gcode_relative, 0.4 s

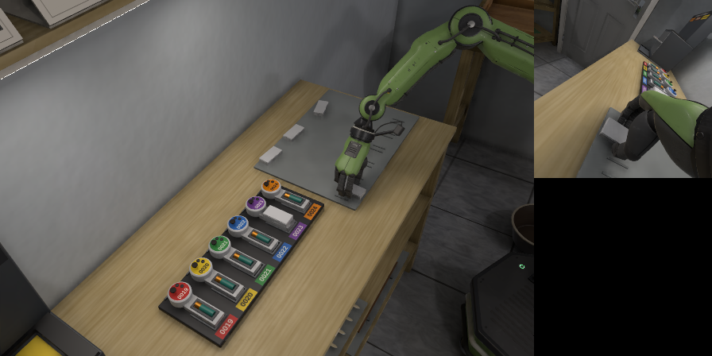R 538 -456 24, 0 0 -100, 93 36 0, 34, tips 15 21 124, 24 71 125, 6 70 125, -10 40 66. Base. Camera 1152 191 918, -34 -63 -70, -85 52 -5

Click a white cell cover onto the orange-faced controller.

G91 G1 X0.0 Y0.0 Z0.0 A0.0 B0.0 C0.0 S17.8
M100 (thumb) 0.1 0.0 0.2
M100 (index) 0.1 0.5 0.1
M100 (middle) 0.1 -0.2 -0.3
